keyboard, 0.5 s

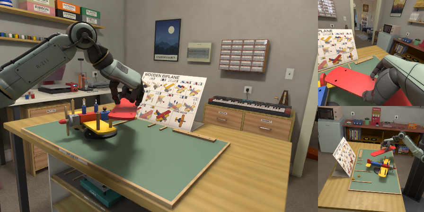R -104 145 702, -5 89 45, 100 3 6, 32, tips 20 22 149, 19 91 150, 8 54 76, -14 51 68. Base. Camera 332, 1 22 98, 100 -5 0

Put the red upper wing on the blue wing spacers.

> a83 r26 w46 q19 x15
